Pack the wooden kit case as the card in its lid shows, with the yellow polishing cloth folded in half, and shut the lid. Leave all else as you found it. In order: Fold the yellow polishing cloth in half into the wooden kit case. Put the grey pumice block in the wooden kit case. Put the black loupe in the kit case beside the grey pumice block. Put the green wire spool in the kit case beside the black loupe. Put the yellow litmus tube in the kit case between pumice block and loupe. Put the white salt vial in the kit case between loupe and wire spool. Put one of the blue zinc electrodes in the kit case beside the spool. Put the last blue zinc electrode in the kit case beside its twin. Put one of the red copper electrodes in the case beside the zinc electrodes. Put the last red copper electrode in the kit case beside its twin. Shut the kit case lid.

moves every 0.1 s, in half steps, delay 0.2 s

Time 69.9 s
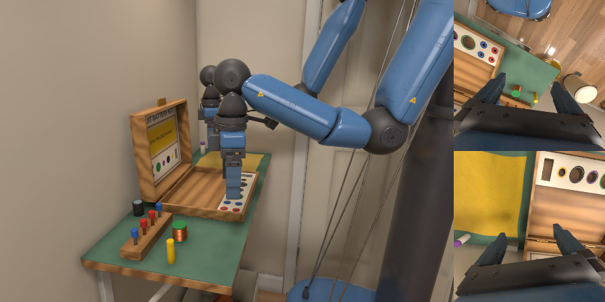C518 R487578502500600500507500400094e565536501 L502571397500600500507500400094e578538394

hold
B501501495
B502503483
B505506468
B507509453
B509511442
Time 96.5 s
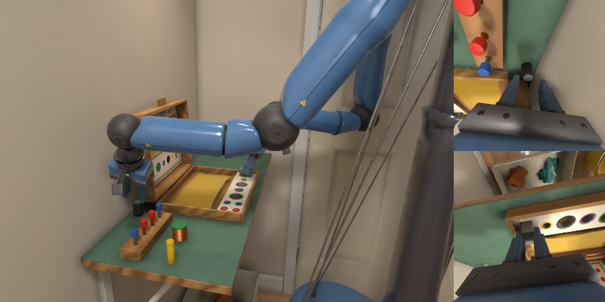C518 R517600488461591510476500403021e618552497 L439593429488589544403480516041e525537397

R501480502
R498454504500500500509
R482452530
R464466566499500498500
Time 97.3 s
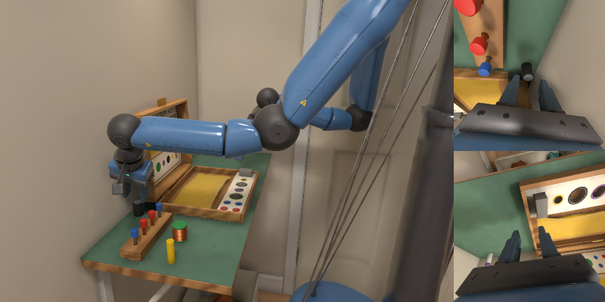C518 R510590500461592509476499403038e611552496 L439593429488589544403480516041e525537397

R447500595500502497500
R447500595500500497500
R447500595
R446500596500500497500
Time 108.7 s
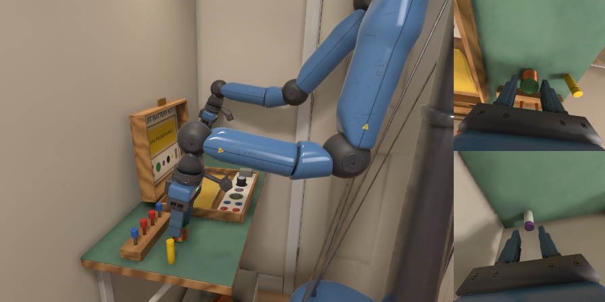C518 R474591565467594508476500403038e564534522 L472602403481598505476500403040e563552395

hold
hold
L502488503
L506466508
L521456526
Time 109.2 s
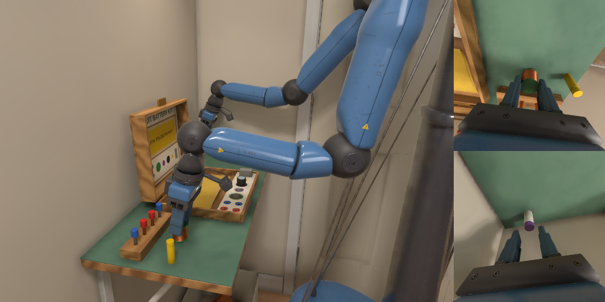C518 R474591565467594508476500403038e564534522 L472601403481598505476500403035e562552395

L544464554
L561476574
L566482581
L564486582
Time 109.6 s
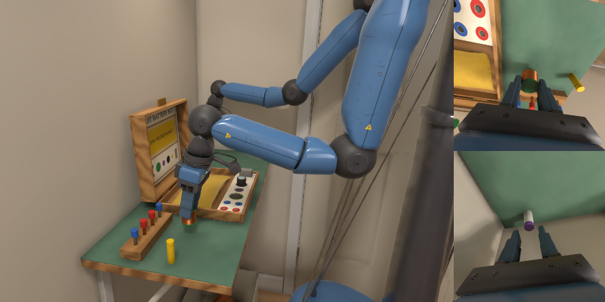C518 R474591565467594508476500403038e564534522 L478594411480598504476500403035e566552395

L563486580
L564488582
L564488582
L562494579
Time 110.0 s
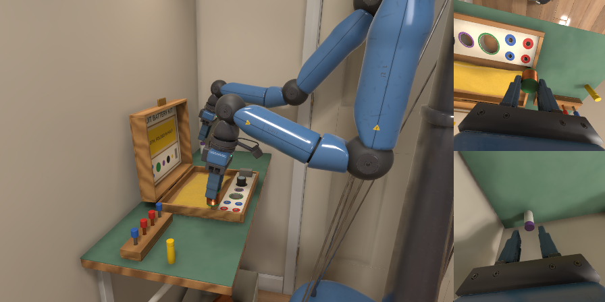C518 R474591565467594508476500403038e564534522 L493590429480598504476499403035e574552395

L558504574
L543518556
L520528528
L506524508
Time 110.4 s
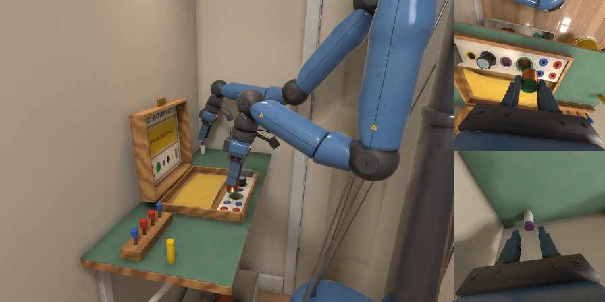C518 R474591565467594508476500403038e564534522 L506590446480598504476499403035e576552393

L500512500
hold
hold
hold
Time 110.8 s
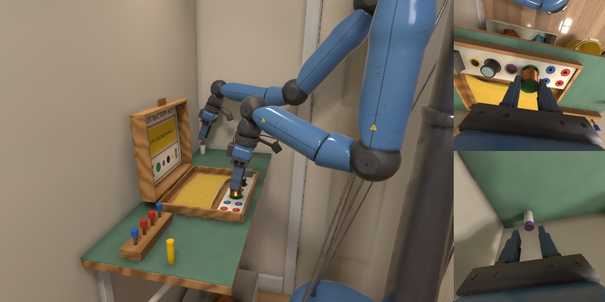C518 R474591565467594508476500403038e564534522 L507594448481598505476500403035e577552393

L503506500
L503512500
L502518499
L502522499
L500516500
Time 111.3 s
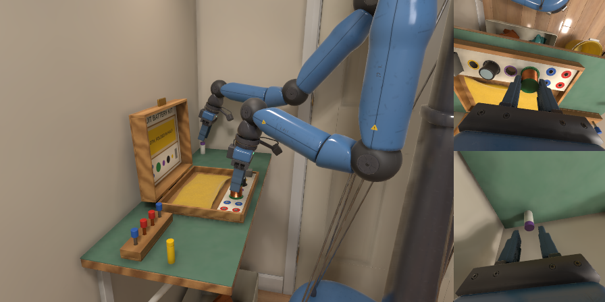C518 R474591565467594508476500403038e564534522 L507596448481598505476500403035e577552392

L500508500500502500510
L500502500500502500508
L500500500500500500500
hold
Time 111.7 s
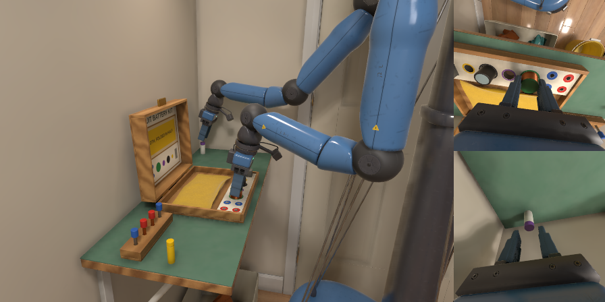C518 R474591565467594508476500403038e564534522 L508600448481598505475500403035e578552392

hold
hold
L500494500
L498474497
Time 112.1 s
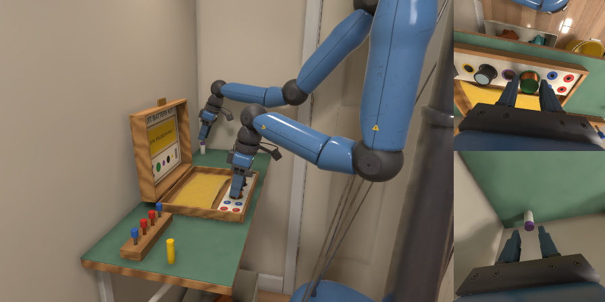C518 R474591565467594508476500403038e564534522 L507600448481598505475500403043e578552392

L492454486501500502489
L476460456501500504500
L458476424501500504500
L449490409501500504500
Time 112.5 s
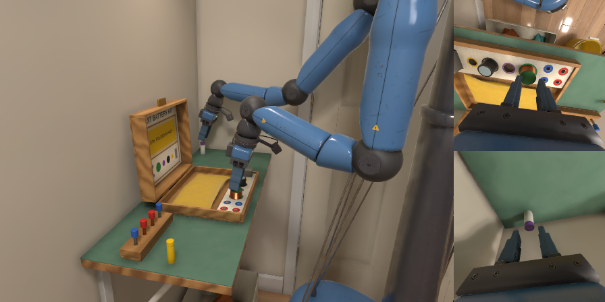C518 R474591565467594508476500403038e564534522 L506593445480598505475500403032e577552392

L447498405500500507500
L445500407500500507500
L445500407500500507500
L445500407500500507500
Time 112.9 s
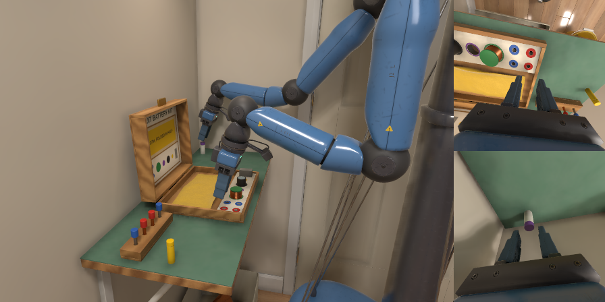C518 R474591565467594508476500403038e564534522 L495591426476597507475500403032e580552392

L445500404499500506500
L445500404499498506500
L445500407500498507500
L446500408502500506500
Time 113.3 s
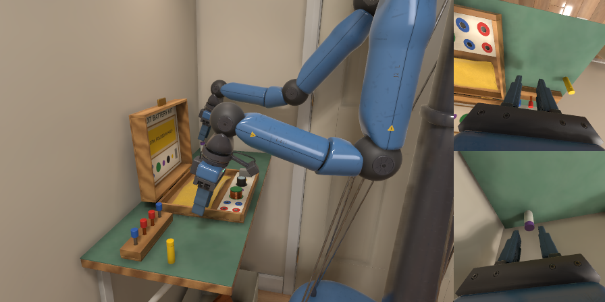C518 R474591565467594508476500403038e564534522 L483591405472596508475500403032e578552394

L450500413501500504500
L463500435499500506500
L479500461
L490498483
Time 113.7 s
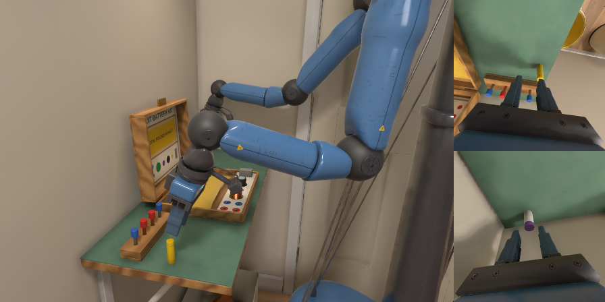C518 R474591565467594508476500403038e564534522 L471591386468594509475501403032e568552393

L496498495
hold
hold
hold
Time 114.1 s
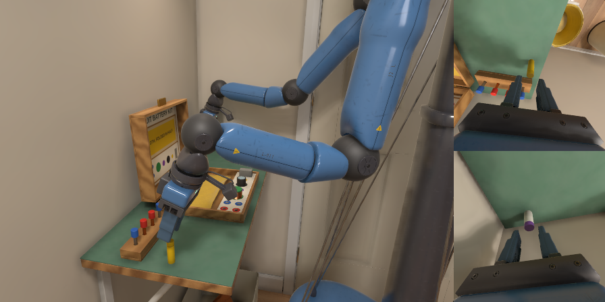C518 R474591565467594508476500403038e564534522 L469591382467594508475500403032e566552392

L502520499
L504538499
L504534499
L502520499
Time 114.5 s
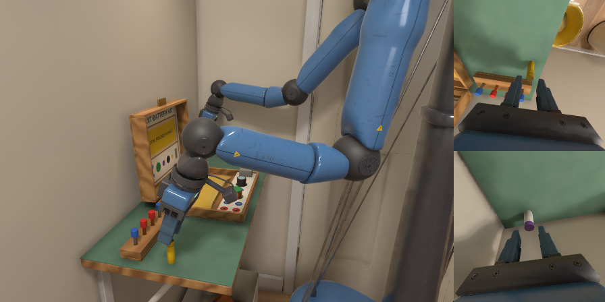C518 R474591565467594508476500403038e564534522 L470594382467594508475500403032e566552392

L500508500
hold
hold
L500498500500500500468
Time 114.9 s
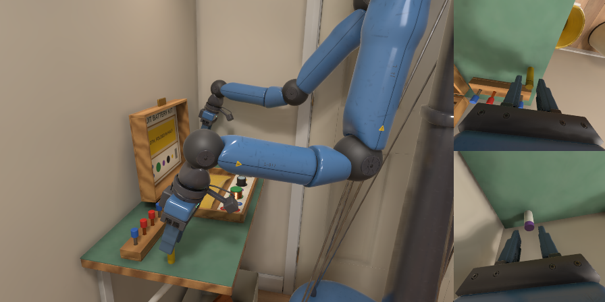C518 R474591565467594508476500403038e564534522 L470598382467594508475500403032e567552392

hold
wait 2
L500500500
hold
L501488502
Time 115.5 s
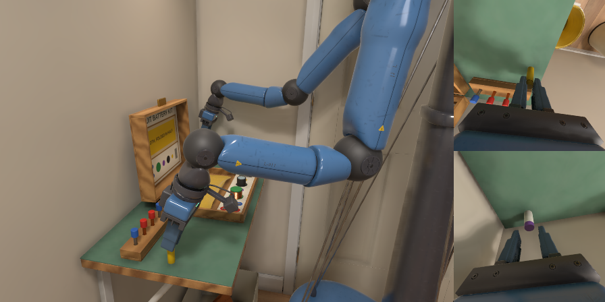C518 R474591565467594508476500403038e564534522 L470598382467594508475500403015e567552392

L504464505
L511450522500498500500
L523450550500496500500
L534462574500496500500
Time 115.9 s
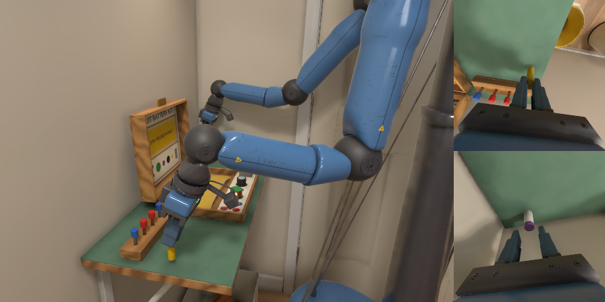C518 R474591565467594508476500403038e564534522 L470594383467594508475500403014e567552392

L542478588502496499500
L544488592502496499500
L544492592500496500500
L541494591500496500500
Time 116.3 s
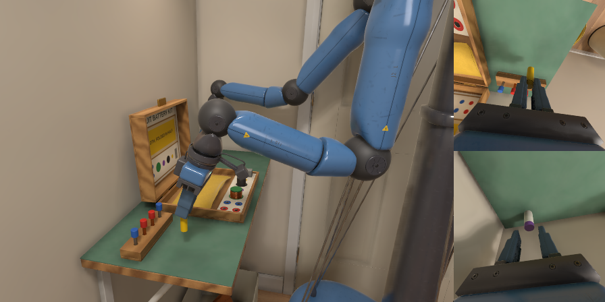C518 R474591565467594508476500403038e564534522 L477586397467594507479500402014e573552394

L541494591503496500500
L542492593503496500500
L544492592502496499500
L544492592502496499500
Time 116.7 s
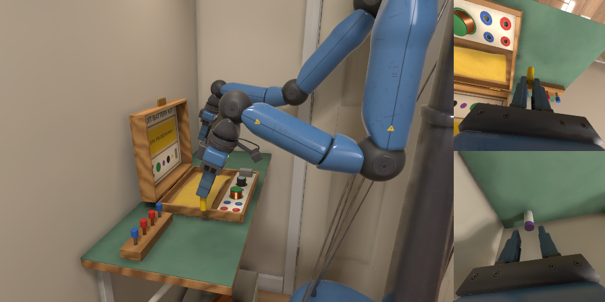C518 R474591565467594508476500403038e564534522 L486584418466594506482499402014e580552393

L542492593502496499500
L542492593502496499500
L542492593502496499500
L542492593500496500500
